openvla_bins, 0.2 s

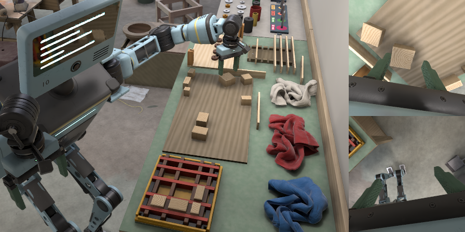R -304 164 853, 1 78 62, -60 50 -62, 110. L 234 -200 1609, 1 79 61, -89 29 -36, 66. Base. Camera 930, -1 -78 -62

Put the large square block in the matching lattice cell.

128 128 128 128 128 128 255 129 133 141 128 128 126 152 128 128 128
